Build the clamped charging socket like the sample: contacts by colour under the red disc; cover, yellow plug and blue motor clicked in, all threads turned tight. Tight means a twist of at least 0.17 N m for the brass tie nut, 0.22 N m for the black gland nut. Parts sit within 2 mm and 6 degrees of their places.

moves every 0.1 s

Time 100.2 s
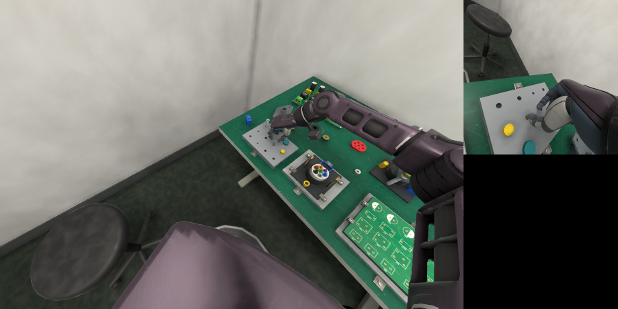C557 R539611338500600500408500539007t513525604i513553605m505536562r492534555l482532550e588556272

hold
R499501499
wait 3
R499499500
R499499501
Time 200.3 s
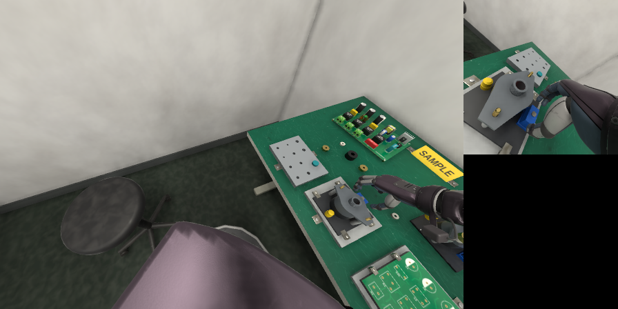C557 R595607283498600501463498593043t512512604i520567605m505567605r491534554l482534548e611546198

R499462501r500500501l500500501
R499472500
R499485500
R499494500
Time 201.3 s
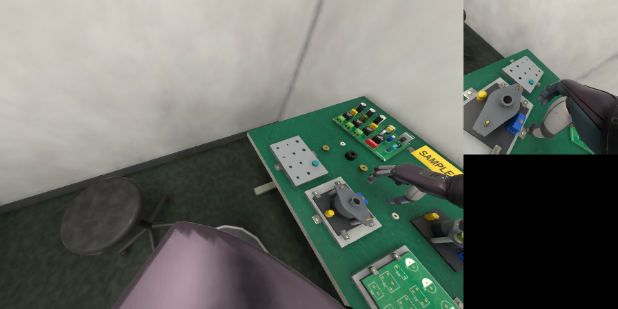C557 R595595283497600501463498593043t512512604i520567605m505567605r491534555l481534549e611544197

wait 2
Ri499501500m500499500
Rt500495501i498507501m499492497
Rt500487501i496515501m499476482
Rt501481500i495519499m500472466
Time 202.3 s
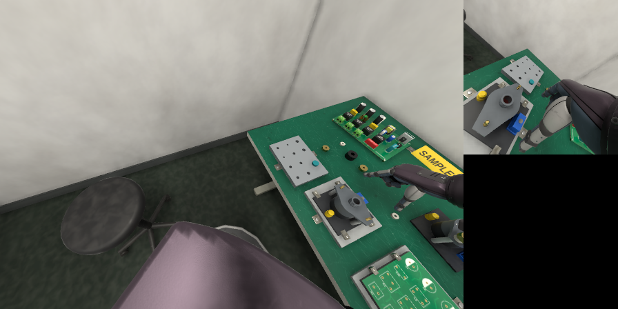C557 R595595283497600501463498593058t513490603i513586605m505536566r491534555l481534549e611544197

hold
R500500506500502500500t500508500i499493498l501499501
R503501515500505500500t500511496i499488491
R506502526500509500500t500512493i500487489
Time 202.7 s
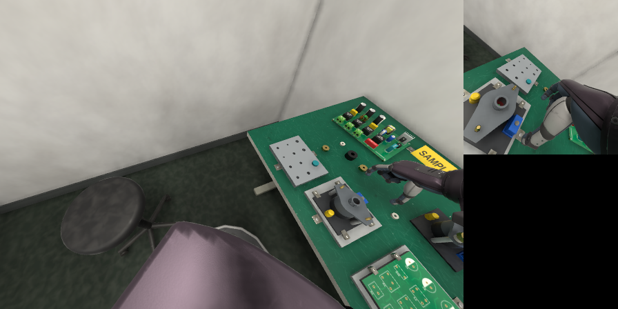C557 R596595287497600501467498595044t513499602i512575600m505536563r492534555l482533550e611544199

R509503537500514499500t500513487i501490488
R511504544500518499500t500512490i501490494
R511504548500520499500t501512493i501489497
R512504550500520499500t501510497i500494499e499491547
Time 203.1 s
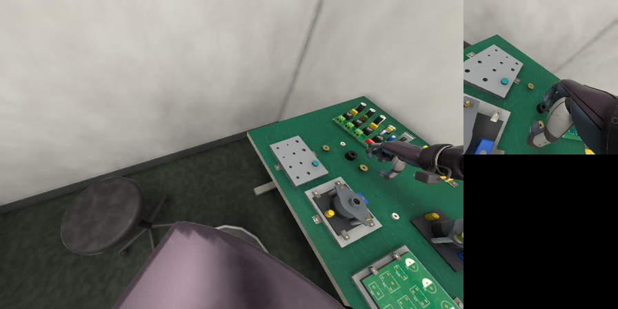C557 R601597305498600501491499600023t513514591i514562592m505536563r492534555l482533550e612541214

R512504551500520499500t500508498i501491497m500500498r500500499l500500499e495490551
R513504550500521499500t500502500i500498500m500500499r500499500l501500500
R513504550500521499500r500500501l501500500
R513505549500521499500t501500501r500500501l500500501
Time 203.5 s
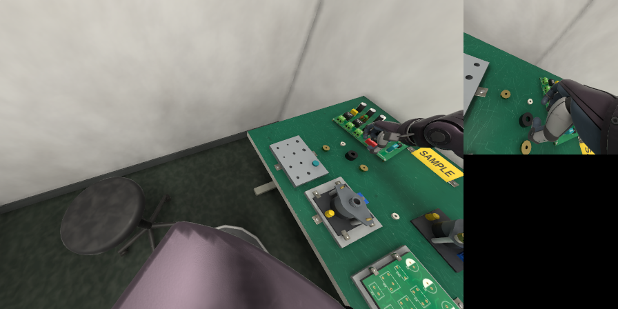C557 R606599325499600500520500598017t514518590i514559591m505536562r492534556l483533550e610538235

R512508549500521499500t501509497i502490496m500500499r500501499l500500499
R510518542500520498500t500501500i500501500m500500501r500500499l499500500
R508532531500518498500i500502501
R505539519500513499500e485520529
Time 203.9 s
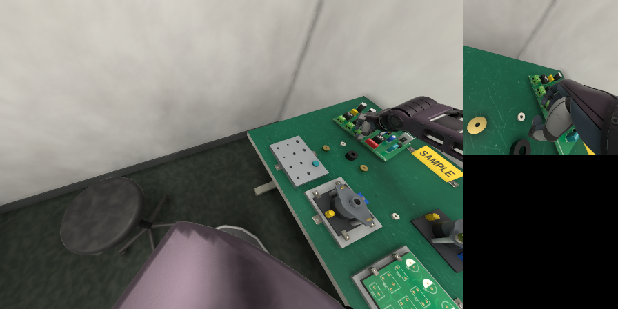C557 R610608341500600500545500590015t514520590i514559591m505536562r492534555l482533550e602543253

R502539508l501500500
R500532502
R500524499
R499513499
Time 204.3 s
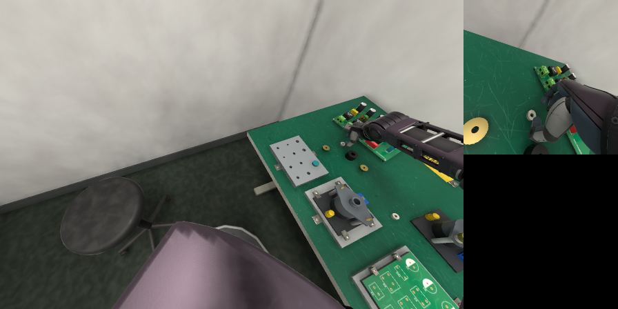C557 R611620342500600500547500588016t514519590i514559592m505536563r492534555l482533550e600550258

hold
R499500500
hold
hold
R499505499500501500500
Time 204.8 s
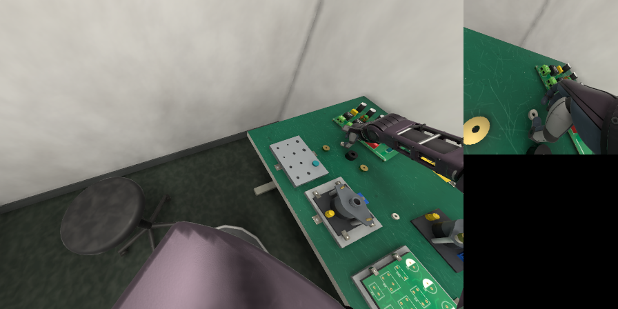C557 R611621342500600500547500588016t514519590i514559592m505536563r492534555l482533550e599551259

R499510498
R499511498
R499509499
hold
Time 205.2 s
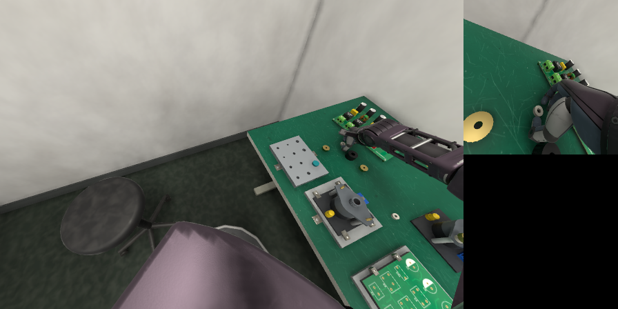C557 R611626341500600500548500588016t514519590i514559592m505536563r492534555l482533550e599554259

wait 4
R499499499
hold
hold
hold
Rt501505500i500495500
hold
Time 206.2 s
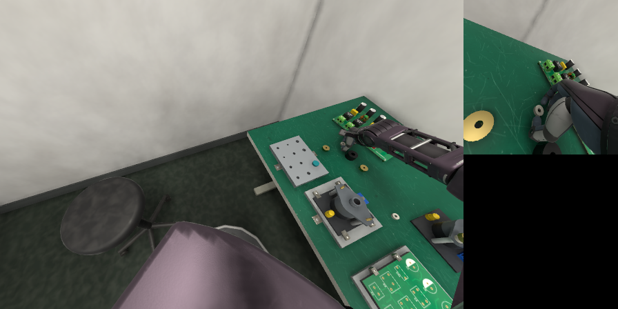C557 R611625341500600500548500588013t514521591i514557592m505536563r492534555l482533550e599554259

Ri501495500
Rt500502500i501495500
Ri501495500
Rt499498500i500495500
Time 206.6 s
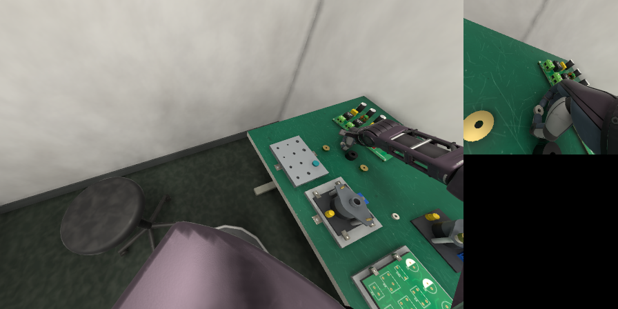C557 R611625341500600500548500588007t514524591i515552592m505536563r492534555l482533550e599554259

Ri500499499
R499501500t500502499i500498499m500500498r500500499l500500499
R499503500t501503499i500499499m500500497r500500498l500500498
R499503499i500498499
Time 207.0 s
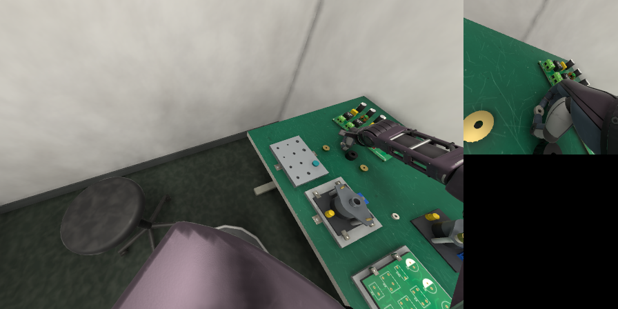C557 R611626342500600500548500588006t514524590i515550591m505536560r492534554l482533549e599554259

R498503499i500498499m500500497r500500498l500500498
Rr500501498l500501498
R499503499t500501500
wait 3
R499498500
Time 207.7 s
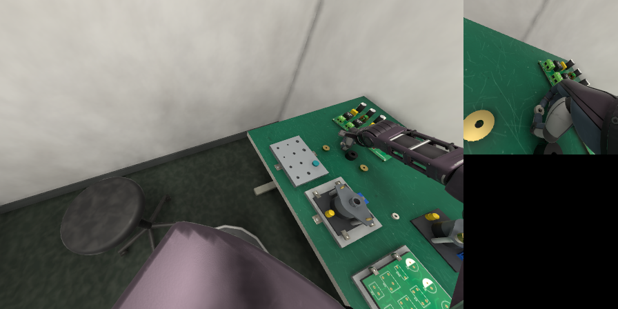C557 R611626342500600500548500588006t514525590i515551591m505536558r492535552l482534546e599554259

R499495500
R499487500
R498478499
R498465499i501497499m500500499r500500499
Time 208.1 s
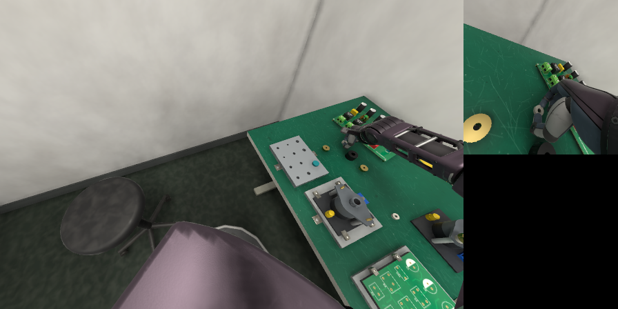C557 R611621341500600500548500588006t515525590i515551591m505536558r492535552l482534546e600552258

R498457499500499500500
R497454493500494500500t500502499e508474487
R495459486500488500500e511476478
R492471476500484500500e514482470
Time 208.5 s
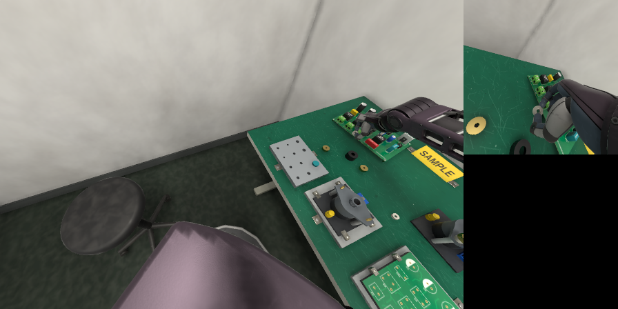C557 R610605339500600500541500591006t515525591i516550591m505536557r492534551l482534546e603542252

R489483470500482500500
R487492466499481500500
R487497465499481500500
R487499464500481500500
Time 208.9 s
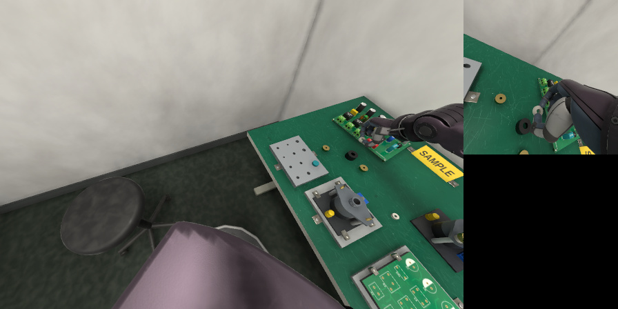C557 R606600326500600500516500599006t515525591i516550591m505536557r492534551l482534546e609539238

R487500464500481500500
R487500464500481500500
R487500464499481500500e505502468
R486501464499481501500e504503467
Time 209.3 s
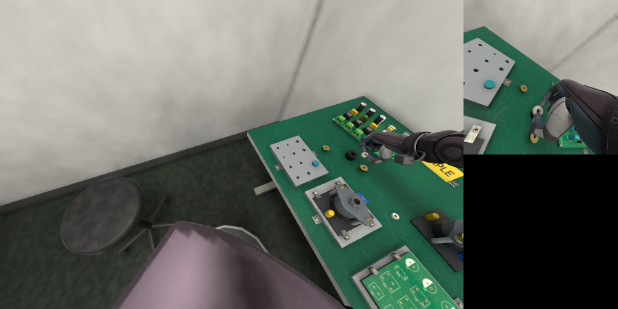C557 R601600311501600500489500599006t515525591i516550591m505536557r492534551l482534546e612541224

R487500464499482501500e502504470
R487500464500482500500
R487500464500481500500
R487500465499481500500
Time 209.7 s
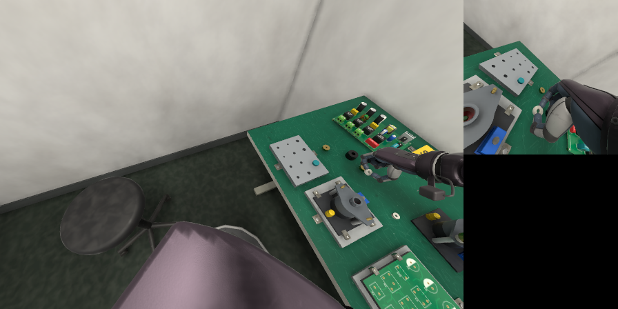C557 R596599296501600501464500593006t515525591i516550591m505536557r492534551l482534546e613543211

R487501465499481501500
R487500464499481500500
R488500464499481500500
R488500465499481500500
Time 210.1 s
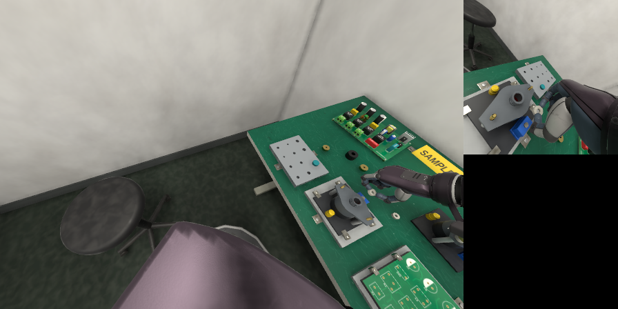C557 R591599282501600500440500580006t515525591i516550591m505536557r492534551l482534546e611546200

R488501468500483501500
R490502474500486500500
R492502480499489500500
R495504486499492500500
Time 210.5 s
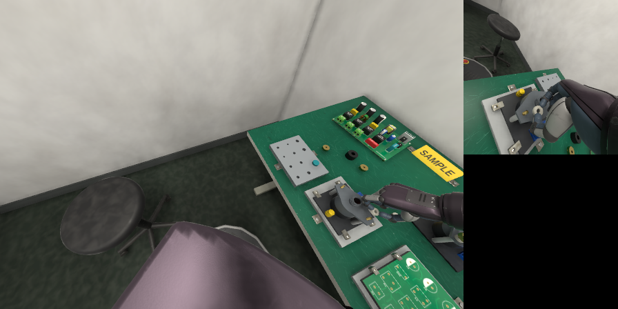C557 R587600271501600501425500566006t515525591i516550591m505536557r492534551l482534546e609548192

R496505490499495500500
R498504495
hold
hold
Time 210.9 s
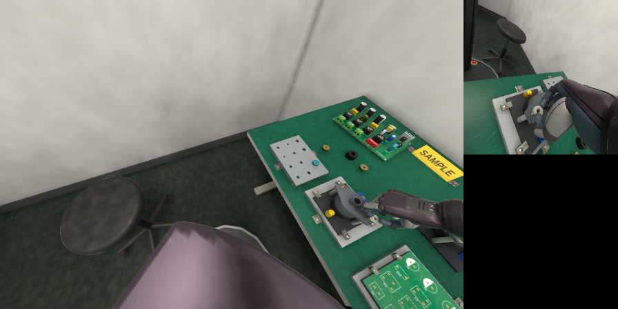C557 R586601268501600500422500563006t515525591i516550591m505536557r492534551l482534546e609548191

hold
hold
hold
R499500501
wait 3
R499500501
R499500502
R499501502
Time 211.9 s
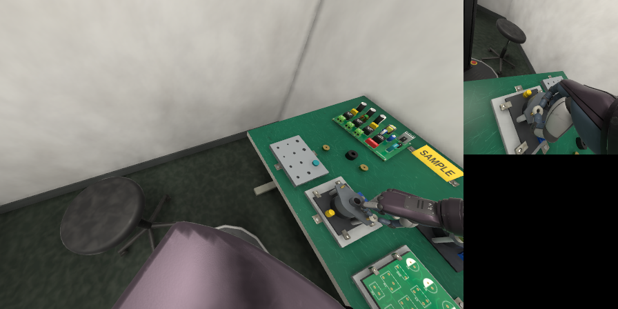C557 R586602269501600500422500563006t515525591i516550591m505536557r492534551l482534546e609548191

R499503501
R499505500
R499505500t501502499
R499505501
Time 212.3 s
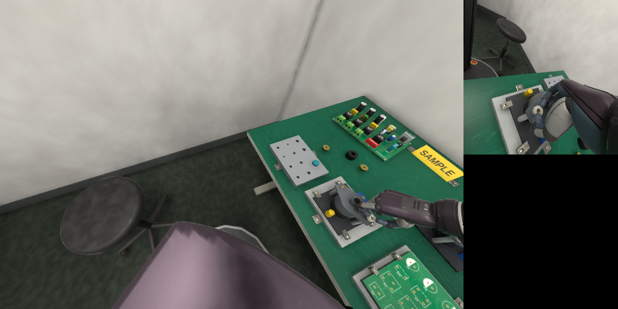C557 R586604269501600500422500563006t515525591i516550591m505536557r492534551l482534546e609548191

R499505501
R499506500
R499506500
R499504500
